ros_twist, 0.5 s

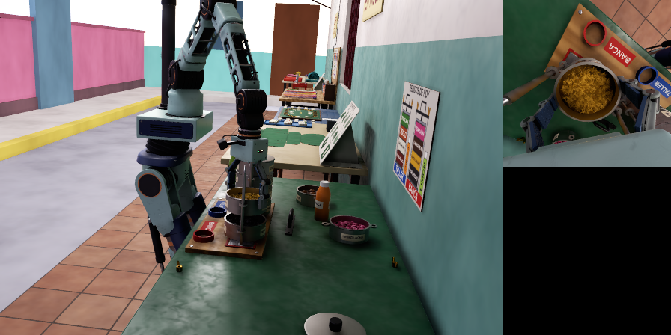R 330 -422 127, 0 1 -100, -77 64 1, 122. Base. Camera 496 -1684 548, -12 96 -25, 99 14 5

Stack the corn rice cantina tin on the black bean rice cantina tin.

twist: {linear: {x: -0.002, y: 0.001, z: -0.059}, angular: {x: 0.00, y: 0.00, z: 0.00}}
gripper: {position: 0.112}
cmd_vel: {linear: {x: 0.000, y: 0.000}, angular: {z: 0.000}}
